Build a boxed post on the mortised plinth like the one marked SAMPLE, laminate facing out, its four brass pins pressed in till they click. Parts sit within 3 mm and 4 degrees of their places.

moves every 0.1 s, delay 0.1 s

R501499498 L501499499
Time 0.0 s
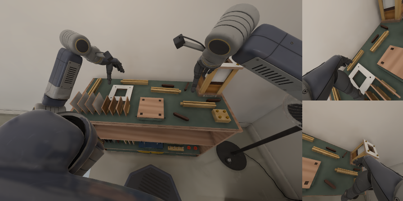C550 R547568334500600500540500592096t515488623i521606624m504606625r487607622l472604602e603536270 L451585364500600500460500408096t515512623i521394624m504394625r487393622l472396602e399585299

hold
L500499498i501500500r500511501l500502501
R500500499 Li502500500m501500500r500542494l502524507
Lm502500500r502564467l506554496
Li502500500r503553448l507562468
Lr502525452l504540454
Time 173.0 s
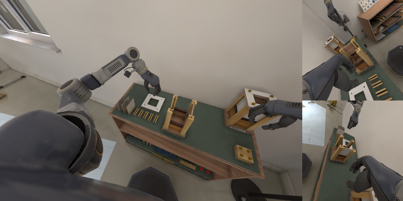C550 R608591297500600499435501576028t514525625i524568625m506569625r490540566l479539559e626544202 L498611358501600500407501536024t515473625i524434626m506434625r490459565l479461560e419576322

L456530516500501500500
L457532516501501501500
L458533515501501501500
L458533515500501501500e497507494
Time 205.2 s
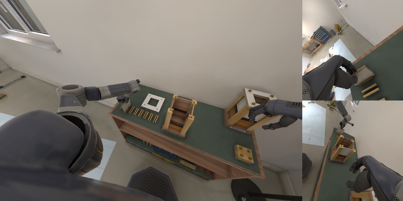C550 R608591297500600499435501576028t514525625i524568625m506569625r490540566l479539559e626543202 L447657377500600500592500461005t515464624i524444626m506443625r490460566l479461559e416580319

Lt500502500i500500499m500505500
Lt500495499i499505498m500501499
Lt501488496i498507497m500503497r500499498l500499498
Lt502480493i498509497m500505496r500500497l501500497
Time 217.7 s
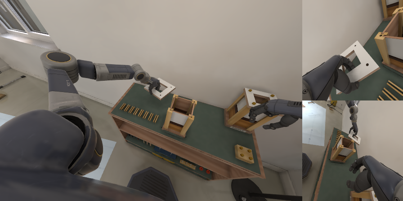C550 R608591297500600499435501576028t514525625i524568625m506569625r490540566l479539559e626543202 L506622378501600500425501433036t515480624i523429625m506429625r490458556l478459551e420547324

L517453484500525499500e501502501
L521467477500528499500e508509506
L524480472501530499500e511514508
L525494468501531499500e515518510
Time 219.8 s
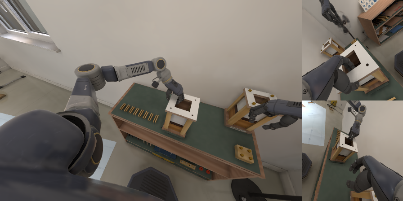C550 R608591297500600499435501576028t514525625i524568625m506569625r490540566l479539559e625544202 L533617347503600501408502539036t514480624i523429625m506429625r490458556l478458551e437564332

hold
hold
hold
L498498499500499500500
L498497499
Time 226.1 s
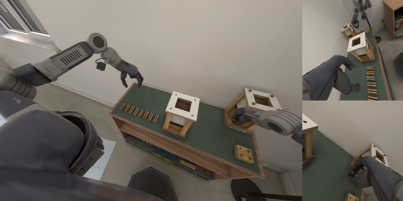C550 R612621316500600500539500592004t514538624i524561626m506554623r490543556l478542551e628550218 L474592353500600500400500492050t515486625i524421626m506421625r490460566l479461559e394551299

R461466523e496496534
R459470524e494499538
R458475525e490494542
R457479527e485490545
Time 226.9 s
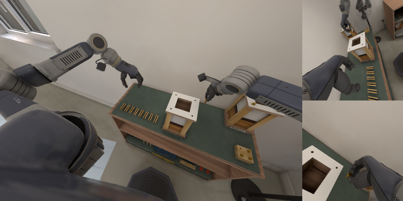C550 R573600340500600500539500592004t514539624i524562626m506554623r490543556l478542551e618542253 L474592352500600500400500492050t515486625i524421626m506421625r490460566l479461559e394551299

R452499529e466502543
R453500529e462504541
R454500527t505516494i497484494m500499500e461505536
R460503523e464505529
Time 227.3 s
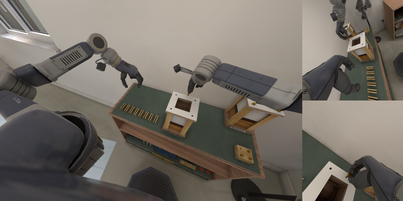C550 R552600353500600499539501592004t514539624i524562626m506554623r490543556l478542551e602542273 L474592352500600500400500492050t515486625i524421626m506421625r490460566l479461559e394551299

R469507518
R483509510
R494511503
R500507499
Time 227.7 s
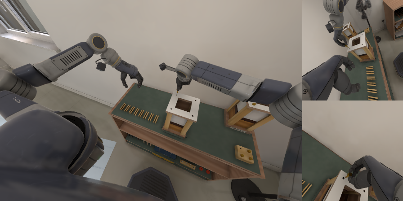C550 R541603360500600499539500592004t515538624i523562626m506554624r490543556l478542551e590545282 L474592352500600500400500492050t515486625i524421626m506421625r490460566l479461559e395551299

hold
hold
hold
hold
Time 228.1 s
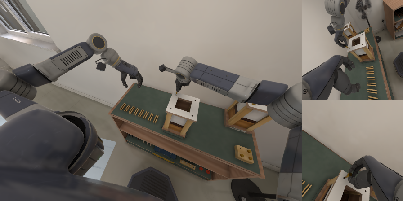C550 R540605360500600500539500592004t515538624i523562626m506554624r490543556l478542551e589546283 L474592352500600500400500492050t515486625i524421626m506421625r490460566l479461559e394551299

hold
hold
R502499498
Rm500500501
hold
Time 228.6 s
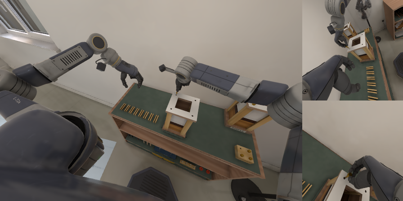C550 R540605360500600500539500592004t515538624i523562626m506554624r490543556l478542551e590546283 L474592352500600500400500492050t515486625i524421626m506421625r490460566l479461559e394551299

hold
R500501497502500501500
R501503496504500502500
R502504495505500502500
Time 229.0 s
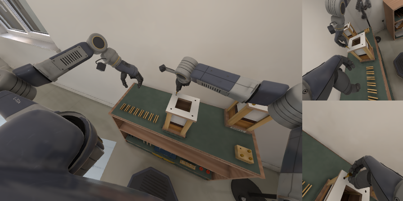C550 R540605360500600501539499592004t515538624i523562626m506554625r490543556l478542551e590547282 L474592352500600500400500492050t515486625i524421626m506421625r490460566l479461559e395551299

R501504495505500502500
R500506496503500502500
R500508498
R500509499
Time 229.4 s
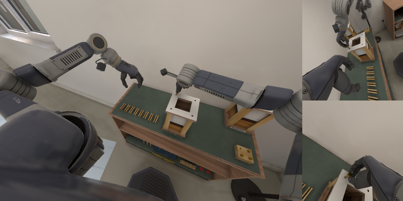C550 R540607359496600507539495592004t515538624i523562626m506554625r490543556l478542551e593548281 L474592352500600500400500492050t515486625i524421626m506421625r490460566l479461559e394551299

R500509498e499503501
R500509498e499502501
R501508498
R501509498
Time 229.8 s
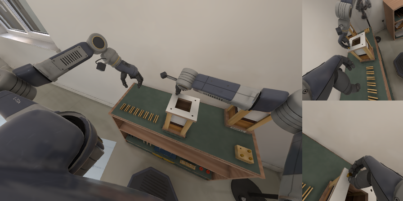C550 R540612359496600508539495592004t515539624i523562626m506554625r490543556l478542551e593550281 L474592352500600500400500492050t515486625i524421626m506421625r490460566l479461559e394551299

R501510498500500500500t504515495i498484494
R500509498
hold
hold
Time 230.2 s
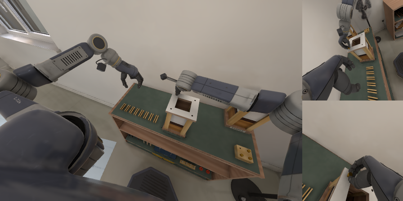C550 R540613360496600509539493592004t515539624i524562626m506554625r490543556l478542551e594551282 L474592353500600500400500492050t515486625i524421626m506421625r490460566l479461559e395551300

R501508498
Rt503511496i498488496
R501506498t501504499i499496499
R501504498t500499500i500501500m500501500
R500501498t500498500i500502500m500503500
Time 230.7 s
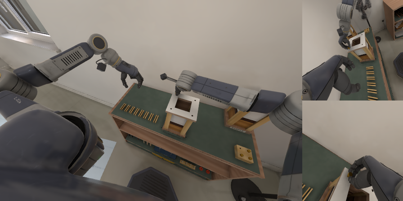C550 R541613359496600508539494592005t514538624i525562626m506554624r490543556l478542551e594551282 L474592353500600500400500492050t515486625i524421626m506421625r490460566l479461559e395551300

R500498498t501497500i500503500m500504500
R500496499498500499500t501496500i500504500m500505500
R499494500496499498500
R498494500495499498500i499500500
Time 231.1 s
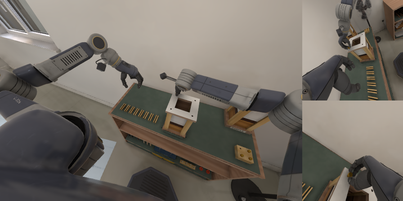C550 R540612359497600505539496592012t514534624i525566626m506558624r490543556l478542551e593551281 L474592352500600500400500492050t515486625i524421626m506421625r490460566l479461559e394551299

R499496500495500498500i500497500
R500497500i500497500
hold
hold
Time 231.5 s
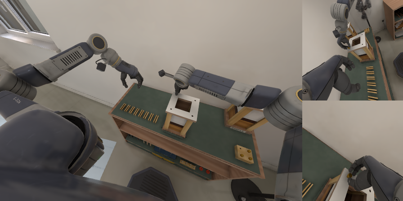C550 R540611359500600500538500592013t515533624i524564626m506559624r490543556l478542551e590550283 L474592352500600500400500492050t515486625i524421626m506421625r490460566l479461559e395551299

hold
Rt500503501i499494500m501497501r500497510l501497509
hold
Rt501504501i499493500m500497501
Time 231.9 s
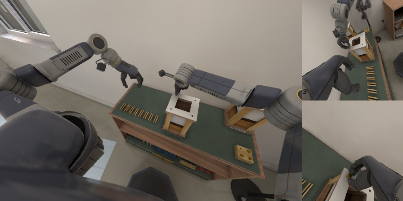C550 R540611359500600500538500592009t515535625i524560626m506557625r490540563l479539557e590550283 L474592352500600500400500492050t515486625i524421626m506421625r490460566l479461559e394551299

Rt500503500i500497499m500502500
Rt501507497i499496498m500497498l500500499
Rt501508497i499496498r500501498l500500498
R501502498t501508497i499495498m500495498r500500497l501500497
R500504498m499495499
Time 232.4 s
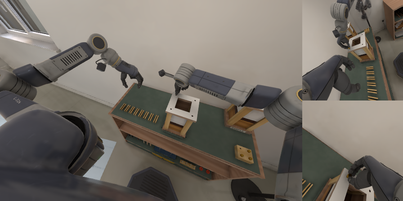C550 R540611359500600500538500592006t515537624i524558625m507557625r490540565l478539558e590550283 L474592352500600500400500492050t515486625i524421626m506421625r490460566l479461559e394551299

R500507498r500500497l501501498
R500510498i499496499l500501498
R501513498r500501498e497502502
R501515498e496504503
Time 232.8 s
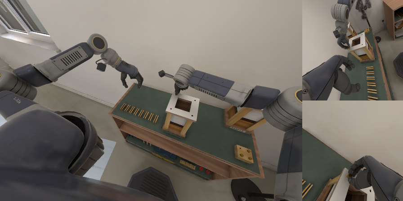C550 R540612360500600501538499592006t514536624i524558625m506556625r490540562l479540556e590551284 L474592353500600500400500492050t515486625i524421626m506421625r490460566l479461559e395551300

R501515499t501508498i499495499
Rt502510497i499493498
Rt502512497i499491498r500501499l500500499
hold
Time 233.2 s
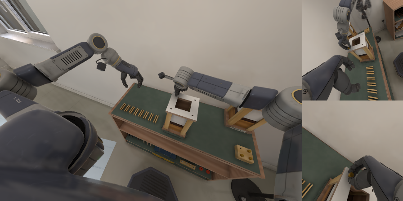C550 R540614360500600500538500592006t514535624i524559626m506554624r490541561l479540555e589551283 L474592353500600500400500492050t515486625i524421626m506421625r490460566l479461559e395551299

Rt502514496i498491497r500501498l500501498
R501503498t501507498i499496498m500499499r500500499l500501500
Rt500499500i500500499m500499500r500499501l500500501
R500502498t500498500i500501500m500501500
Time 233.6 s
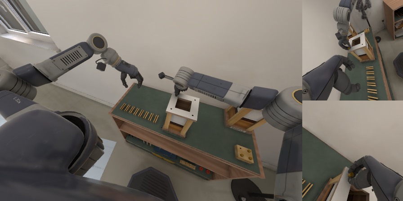C550 R540614360500600501538500592006t514536624i525560626m506554624r490542559l478541554e590551284 L474592352500600500400500492050t515486625i524421626m506421625r490460566l479461559e395551299

R500501498t500497500i500503500m500503500
R500498498t500496500i499504500m500504500
R500495498t500496500i500504500m500505500
R500492498i500503500
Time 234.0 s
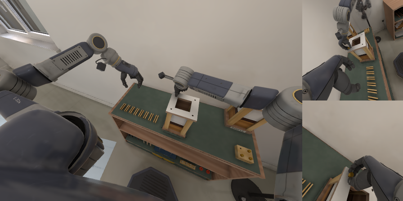C550 R540614359500600500538500592013t514532624i524563626m506557625r490541561l478540555e590551283 L474592352500600500400500492050t515486625i524421626m506421625r490460566l479461559e394551299

R500491498t500499500
R500493498
hold
Rm500499500
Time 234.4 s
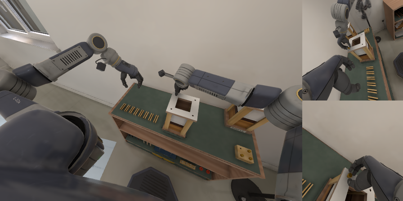C550 R540611359500600500538500592017t514530624i525565626m506560625r490541561l478540555e590549283 L474592352500600500400500492050t515486625i524421626m506421625r490460566l479461559e394551299

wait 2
Rt501506500i499494500m501497501r500499505l501499505
Rm501497501
Ri499493500m501496501
Rt501505500i500497500m500502500
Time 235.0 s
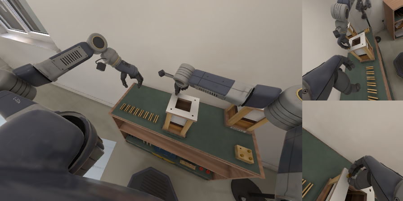C550 R540611359500600500538500592009t514535625i524561626m507557626r490540566l479539560e590549283 L474592352500600500400500492050t515486625i524421626m506421625r490460566l479461559e394551299

Rt501506498i499496498m500497498l500500499
Rt502513495i499493497m499494496r500500498l500500497
Rt502514494i498491496m499491496r500500497l501500497
Rt501511496i499492497m499495498
R501501499r500500497l501501497
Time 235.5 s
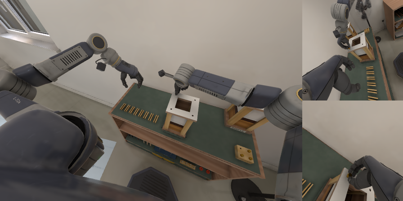C550 R540611359500600500538500592005t515537624i524560626m506555624r490540564l479539558e590549283 L474592352500600500400500492050t515486625i524421626m506421625r490460566l479461559e394551299

R501503499m500499500r500500497
R500506498t501507498i498493498m501500501
R500509498r500500497l500500498
R501512498t501509498r500501498l500501498
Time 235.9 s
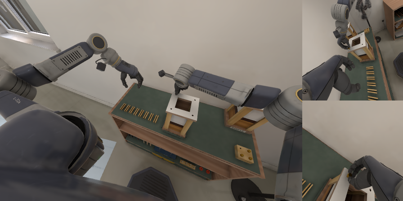C550 R540611360500600501539500592005t515537624i525560625m506554624r490540561l479540555e590550283 L474592352500600500400500492050t515486625i524421626m506421625r490460566l479461559e395551299

R501514498t501510497i498491498m500499500
R501510499t502512496i498491497
Rt503513496i498489497m500497499r500501499
R500504498499500500500t504514496l500500499
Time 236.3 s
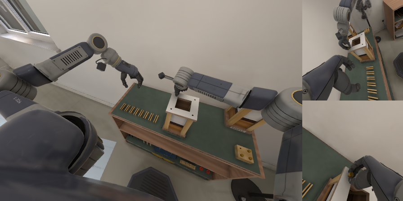C550 R540614360500600501538499592004t513537624i524560626m506554624r490541559l479541553e590551283 L474592353500600500400500492050t515486625i524421626m506421625r490460566l479461559e395551299

Rt505515495r500501499
hold
R500504498t502508497i499494498m500498499
R500503498t500499500i500499500m499500500l500500501
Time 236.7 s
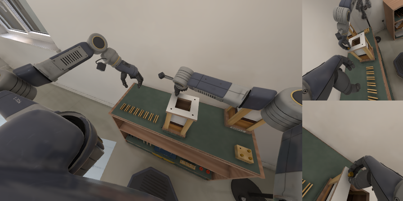C550 R540614360500600500539500592003t513538624i525560626m506553624r490541558l478541552e590552284 L474592353500600500400500492050t515486625i524421626m506421625r490460566l479461559e395551299

R500502498t500498500i500501500m500502500
R500501498t500497500i500503500m500503500
R500499498t500497500i500505500m501505500
R500495498t500496500i500506500m500505500
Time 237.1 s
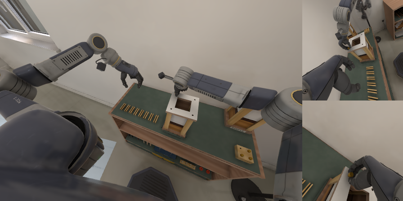C550 R540614360500600500539500592007t512535624i525560626m506554624r490542558l478541553e590551284 L474592352500600500400500492050t515486625i524421626m506421625r490460566l479461559e395551299

R500492499t500498500i500505500m500504500e497493501
R500490499i500501500
R500492499
Rt501500500i500498500m500502500r500500502l501500501
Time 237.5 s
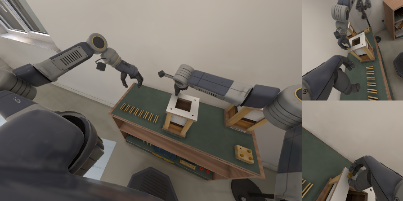C550 R539611360500600500538500592015t512532624i525566626m506560624r490542558l478541553e589549283 L474592352500600500400500492050t515486625i524421626m506421625r490460566l479461559e394551299

Rt501499501i499498500m500503501l500500502
Rt502499501
Ri499499500r500500502
Rl501498504
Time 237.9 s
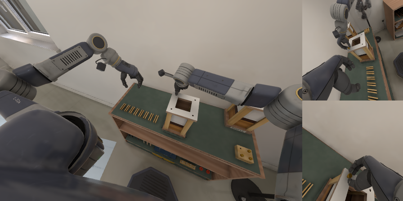C550 R540611360500600500538500592017t514531625i524564626m506562625r490542560l478541555e589549283 L474592352500600500400500492050t515486625i524421626m506421625r490460566l479461559e394551299

Ri500499500r500500502l501498504
Rt501506500i500493500m500496501r500499505l501499504
Rm500496500l500500502
Rt500506500i500493500m500495500
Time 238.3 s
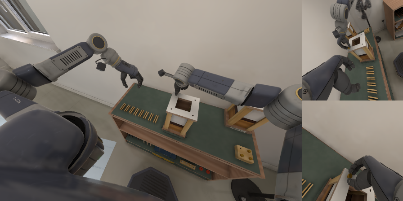C550 R540611360500600500538500592012t515533625i524561626m506561626r490541564l479539559e589549283 L474592352500600500400500492050t515486625i524421626m506421625r490460566l479461559e394551299

Rt500502499i500497499m500499499
Rt501508497i499495498m500496498
Rt502515495i498492497m499494497r500500497l500500497
Rt502519493i498490496m499492496l501500497
hold
